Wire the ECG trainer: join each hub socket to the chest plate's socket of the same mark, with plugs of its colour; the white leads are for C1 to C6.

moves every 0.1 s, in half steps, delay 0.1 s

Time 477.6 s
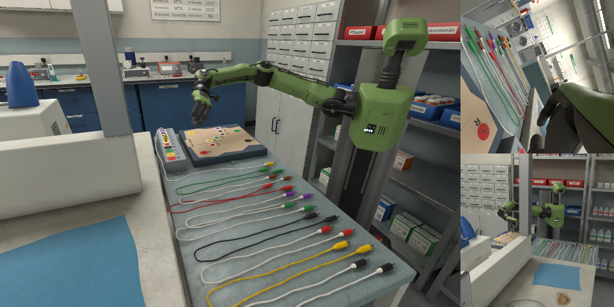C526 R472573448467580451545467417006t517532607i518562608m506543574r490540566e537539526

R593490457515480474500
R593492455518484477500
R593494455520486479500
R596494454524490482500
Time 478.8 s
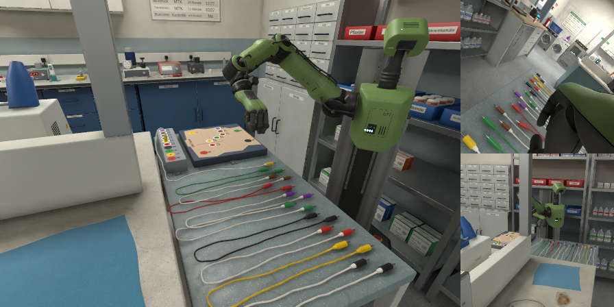C526 R521572426500599487550488414006t517532607i518562608m506543574r490540566e548513508

hold
hold
B500500499
B500500493
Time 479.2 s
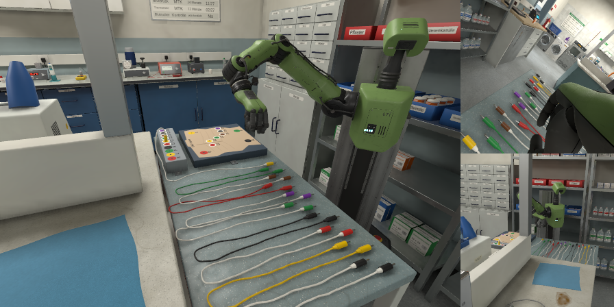C526 R521571426501599486550487414006t517532607i518562608m506543574r490540566e548513509

B500500485
B499500483
hold
hold
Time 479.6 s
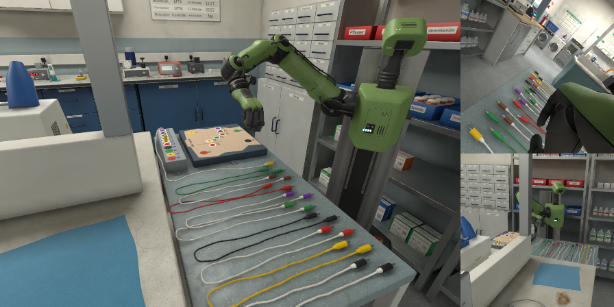C526 R518572431500599486547487413006t517532607i518562608m506543574r490540566e548513512

hold
hold
hold
R513522500506502492500
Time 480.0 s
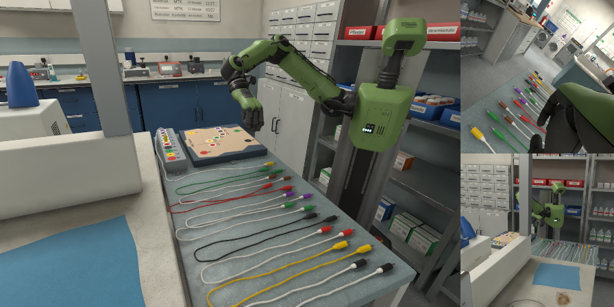C526 R518572431500599486547487412006t517532607i518562608m506543574r490540566e548513513

R525546500514506485500
R530564501518510479500
R530568501521512481500
R526572502520512483500
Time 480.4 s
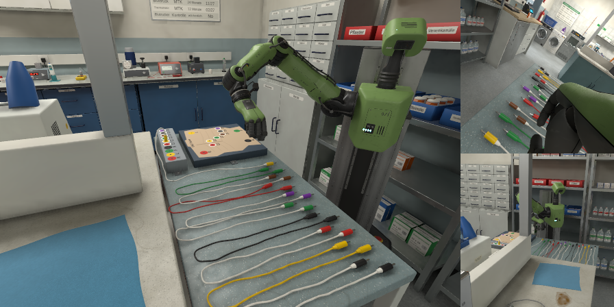C526 R524582432511599495541491409006t517532607i518562608m506543574r490540566e547515511

R519570500518512486500
R513562500514510491500
R506548500509506495500
R503528501504504499500
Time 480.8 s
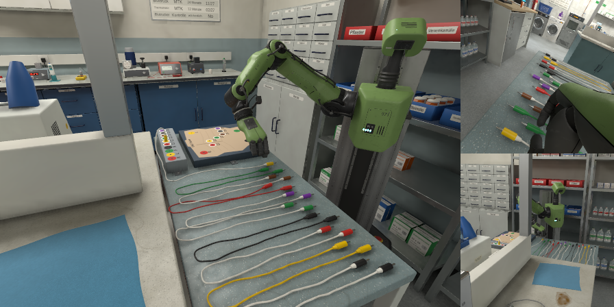C526 R528595433520598506533499406006t517532607i518562608m506543574r490540566e544518506

hold
hold
hold
hold
R510512505501502496500
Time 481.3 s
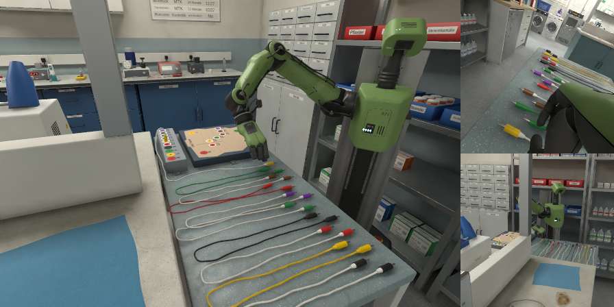C526 R528598433520598507532500405006t517532607i518562608m506543574r490540566e543519505

R520526508501504491500
R518534509501506491500
R511530507502506493500
R508526504
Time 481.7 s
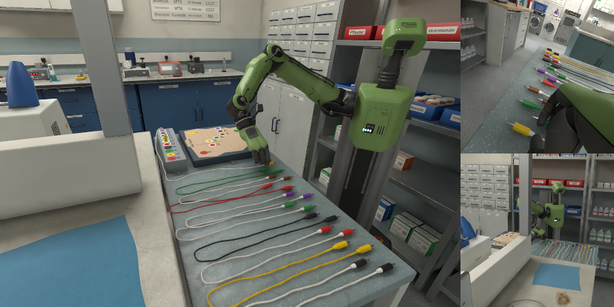C526 R531603434526596507529499404006t517532607i518562608m506543574r490540566e542522506

R504520501
R502514499501500502500
R502514499
hold
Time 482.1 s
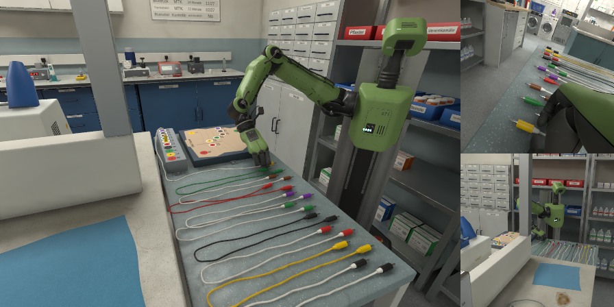C526 R531605434526596506528498404005t517532607i518561607m506543574r490540566e541523507

Ri499501502
Rt500504500i500498502
Rt500505500i500497502
Ri500496501
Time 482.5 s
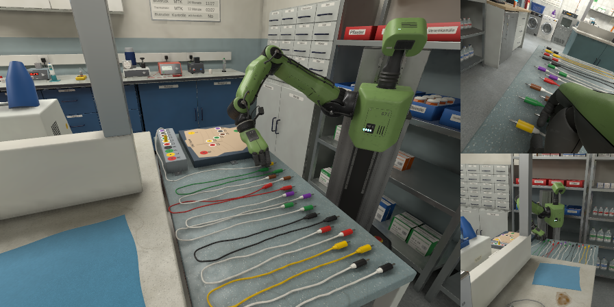C526 R531605434526596505528498404003t517534607i518560607m506543574r490540566e541523507

R502512499i500496501
Rt500502499i500497501
Rt500502500i499502502
Rt500500499i500499499
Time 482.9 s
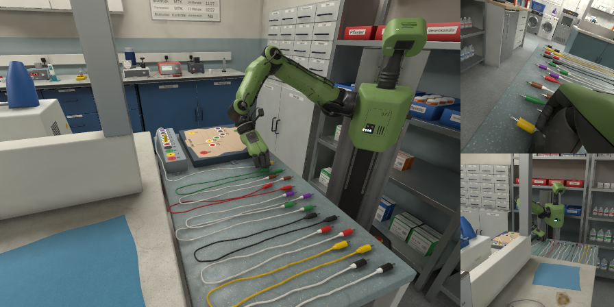C526 R532606434526596506528499404000t517537606i519554608m506543574r490540566e541524507

Rt501501498i501497498m500500499r500501499
Rt501502498i501495498m500500497r500501498
Rr500501498
R500496500t500503499m500500498r500500498
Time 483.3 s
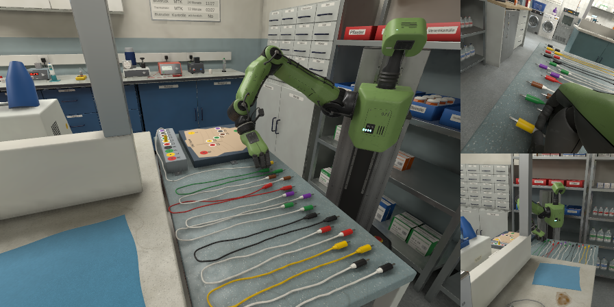C526 R532606434526596507528499404000t518537606i519554607m507543572r490541564e541524506

R496480501499498498500t500504498i500495498m500500498r500500498
R492458502497496497500t501505498i501495498m500500498r500500498
R482438504488490502500t501506497i501494497m500500498r500500498
R473426507480484509500t501507497i501494496m500500498
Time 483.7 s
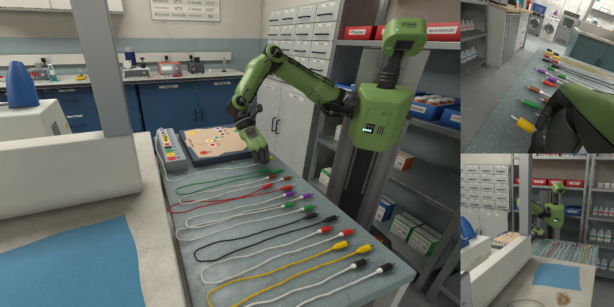C526 R530601435527596506530497405000t518537606i519553608m507544569r490541562e541522507

R464422512475480514500t501508497i502493496r500501498
R458424514474480517500t501508496m500500498
R452426516473480519500t501509496i501491495
R449430519474482523500
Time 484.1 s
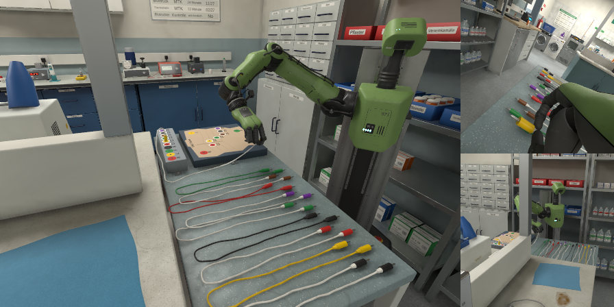C526 R522584436516598491544484412000t518537606i522553608m507544567r490542560e543521514

R445434520475484525500t501510495i498491494m500501499r500500499
R442440521475488525500t502511494i497492495
R440446524475488527500t503512493i498491494m500501498r500500498
R437456527476488529500i501489493
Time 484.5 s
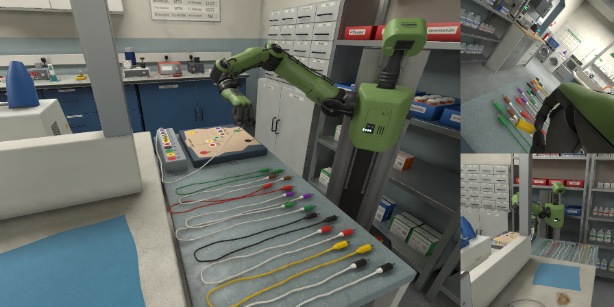C526 R509571440500596473557477421000t516538606i519552608m507544566r490542559e544521519

R437470531478488528500t503513493i503488492r500501499
R438486537477488526500
R444496541477486526500t503514492i503487491m500500499r500501499
R449502544477484526500
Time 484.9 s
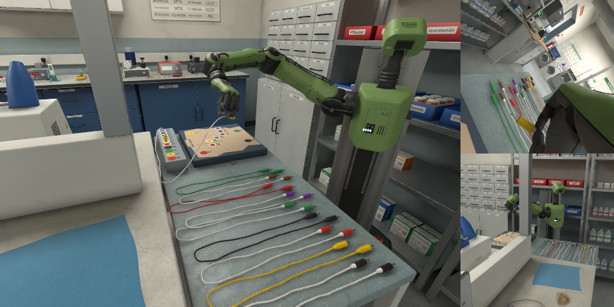C526 R496565447485588456568477431000t516538606i519552608m507545565r490543557e542525523

R452504545475486527500
R452508547475486527500
R455514548478488528500
R456520546478488528500
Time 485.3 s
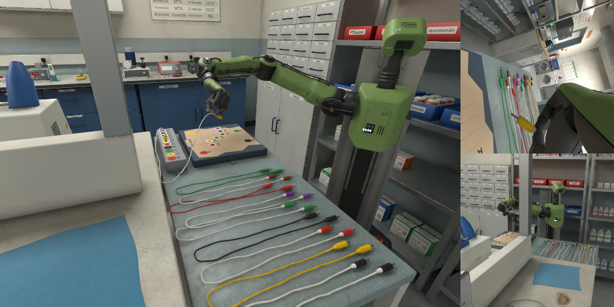C526 R485566456474575439579481442000t516538606i519552608m507545564r490543556e540533529

R461530542478488530500
R468542538478490528500
R478554524482492523500
R489554512489494516500
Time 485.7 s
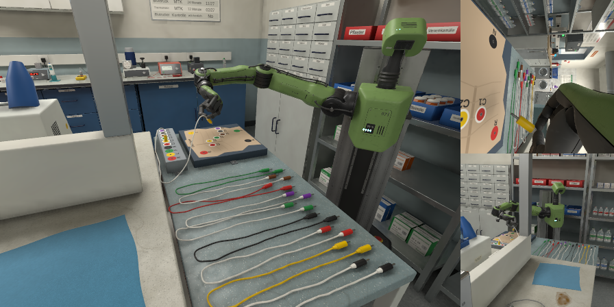C526 R477572464466557425587489451000t516538606i519552608m507545564r490543556e538543533

R497534503494496508500
R500512500
hold
hold
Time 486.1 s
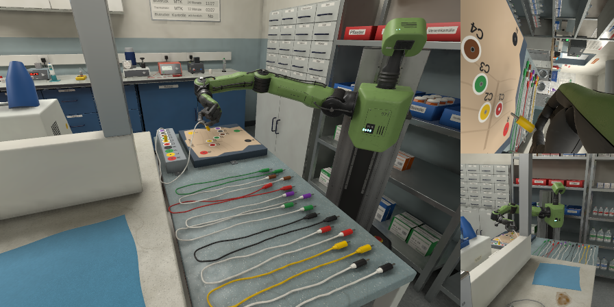C526 R476578465464552422588492454000t516538606i519552608m507545564r490543556e537548535

R500518494507496508500
R501536489509492516500
R501538491508494512500
R499530498504498505500
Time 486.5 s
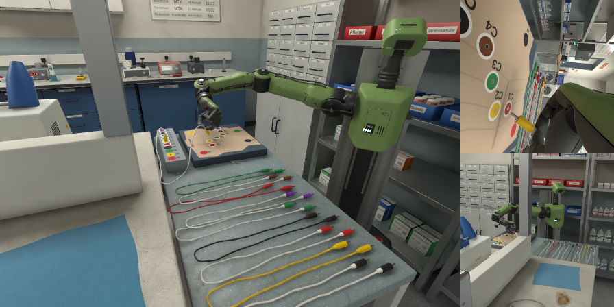C526 R476583464464553423590500457000t516538606i519552608m507545564r490543556e537548534

R500522500
R500516500
R500512500
R500510500
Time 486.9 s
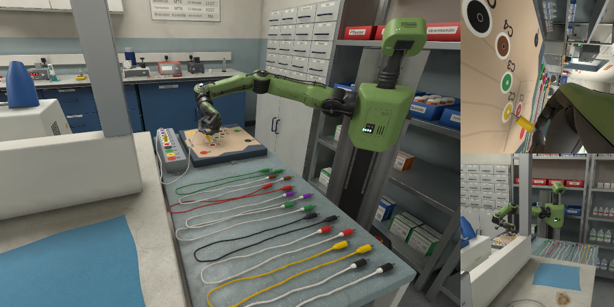C526 R476588464463553424590501457000t516538606i519552608m507545564r490543556e536549534

R500508500
R500506500
R500504500
hold
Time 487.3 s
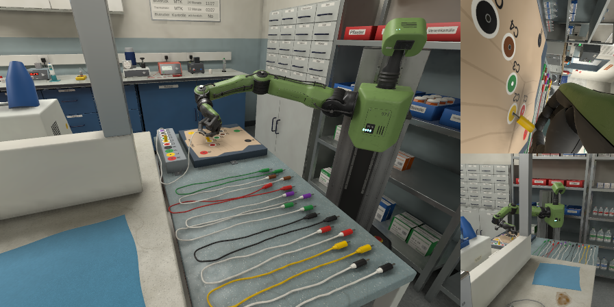C526 R476589464463553424590501457000t516538606i519552608m507545564r490543556e536550534

hold
R501500504
R504498507500496500500
R506496511500494500500
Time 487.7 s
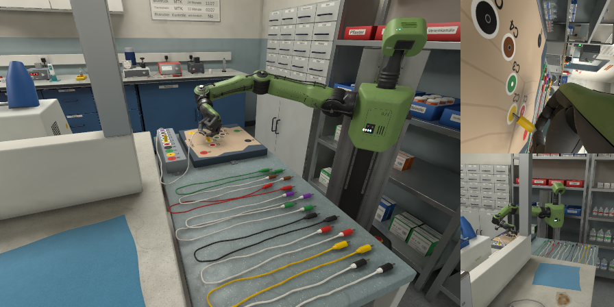C526 R476589464463553424590501457000t516538606i519552608m507545564r490543556e536550534

R506496513500494500500
R506496517499492498500
R506498519499492498500
R506502519500492500500
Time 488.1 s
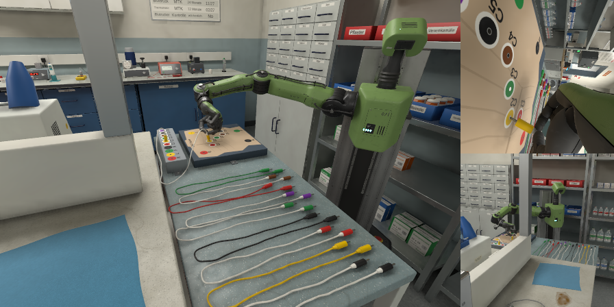C526 R478587467467553422593501462000t516538607i519553609m507545564r490543556e536549534

R506506517500492500500
R506506517500492500500
R504506511
hold
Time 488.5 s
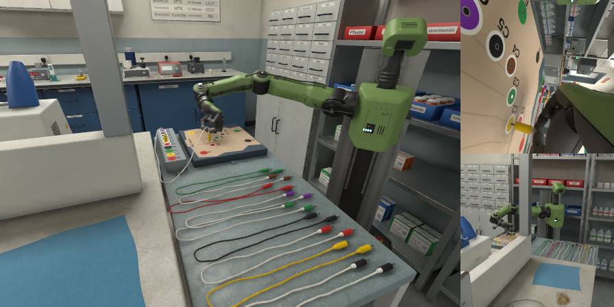C526 R479588470472553420594501467000t516538606i519553609m507545564r490543556e536550534

hold
R501502497
hold
hold
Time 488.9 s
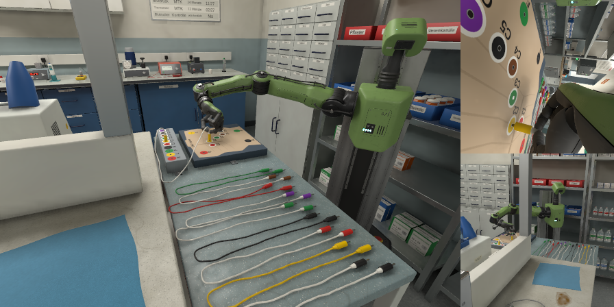C526 R480588470472553420595501468000t516538606i519553609m507545564r490543556e536550534

hold
hold
hold
hold
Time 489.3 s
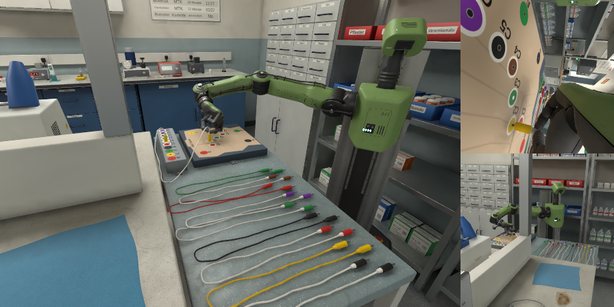C526 R480588470472553420595501468000t516538606i519553609m507545564r490543556e536550534

hold
R501504502
R499508503
R497512503500502500500
R496516501
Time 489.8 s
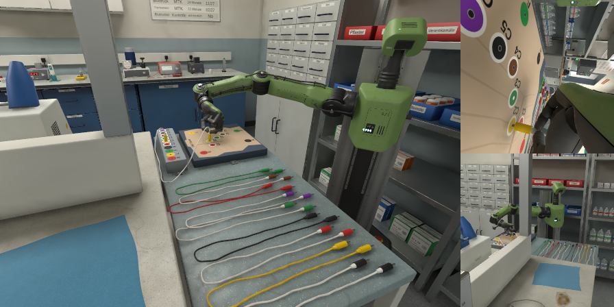C526 R480588470472553420595501468000t516538606i519553609m507545564r490543556e536550534

R496518501
R496520501499502498500
hold
R498512501
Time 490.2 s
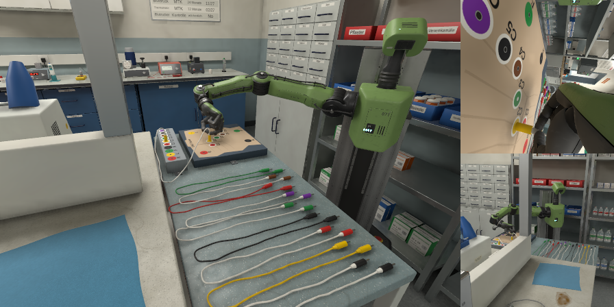C526 R479590470471553420594501467000t515538606i519553609m507545564r490543556e536551534

hold
hold
R498506501t504513493i503487491
R501500502500498500500t503506497i501496495m500500502r500498504
R501498502500498500500t503497500i500505498m500499507r500499505
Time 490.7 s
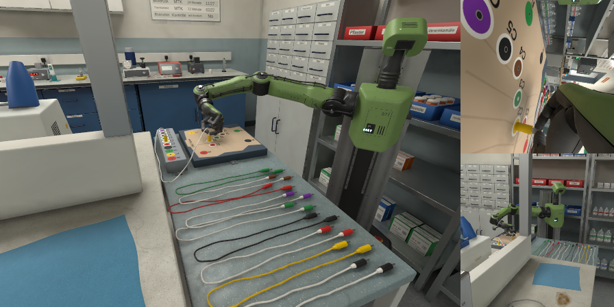C526 R479590470471553420594501467000t515538606i519553609m507545564r490543557e536551534

R501496504t503494500i499509499m499499509r500497507
R507484515501496496500t502493501i499509500r500499506
R514468523501492491500t500496501i499505501m500499503
R520456515509496482500i500501500m500500502r500500502
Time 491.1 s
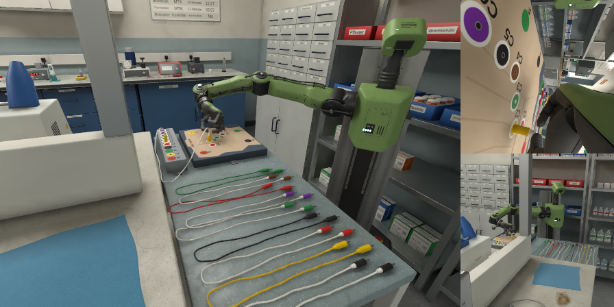C526 R480588472475554420595499469006t518532606i518562608m506544573r490540565e536551534

R523450499517502475500
R525452481521506474500
R527460468524508475500
R527468460524510477500
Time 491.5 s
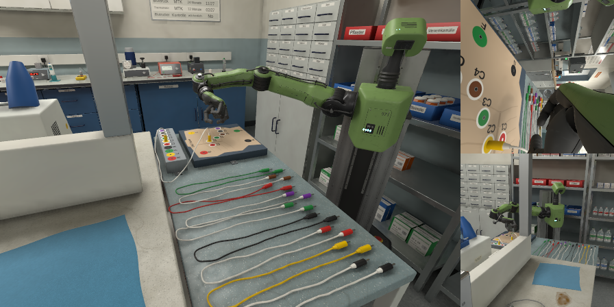C526 R485579471483566427593487467006t517532607i518563608m506544574r490540566e537545532

R527474453524512477500
R528480449523516480500
R529484448524516482500
R528488449524518482500
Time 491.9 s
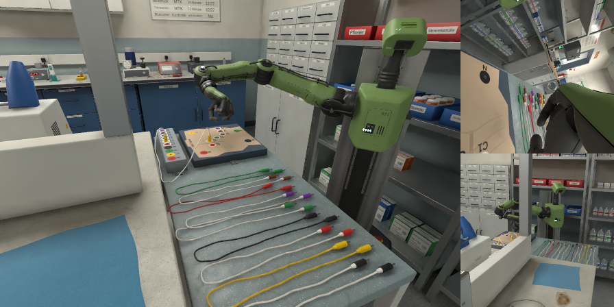C526 R491574462488580442587480455006t517532607i518563608m506544574r490540566e538537528

R525492448524520484500
R525494448523522486500
R526494450522522489500
R517496469512514492500
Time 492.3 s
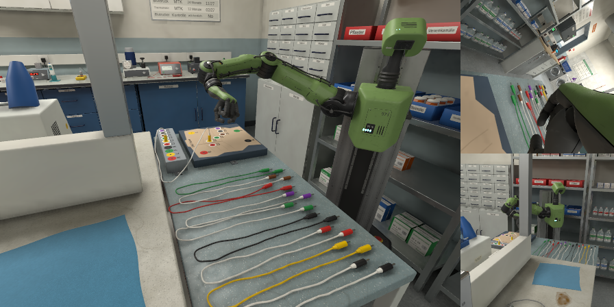C526 R497573452491590458577480439006t517532607i518563608m506544574r490540566e540530523

hold
hold
R498500501
R501500497 B501500500
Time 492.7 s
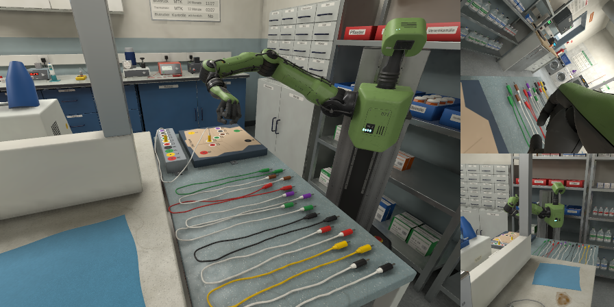C526 R498573449491592462573480435006t517532607i518563608m506544574r490540566e541527521

B509500502
B522500506
B531500510
R496504493502500499500 B528500511
